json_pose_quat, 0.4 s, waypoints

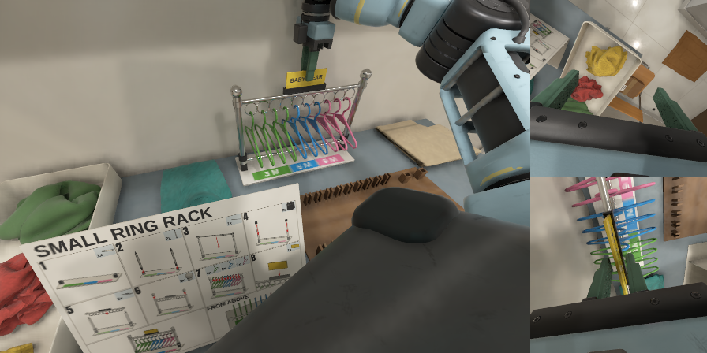R 587 -497 324, 0 0 -100, -94 34 0, 22. L 314 443 461, 0 0 -100, 0 100 0, 110. Base. Head -37 47. Camera 188 -48 539, 54 -41 -73, -61 -80 0
{"right": {"position": [0.587, -0.497, 0.324], "rotation": [0.002, -0.574, 0.819, -0.001], "gripper": 0.022}, "left": {"position": [0.314, 0.443, 0.461], "rotation": [0.002, 0.000, 1.000, 0.000], "gripper": 0.110}, "base": [0.000, 0.000, 0.000], "head": [-0.651, 0.819]}

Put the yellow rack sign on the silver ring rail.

{"right": {"position": [0.583, -0.494, 0.354]}, "left": {"rotation": [0.000, 0.000, 1.000, 0.000]}}
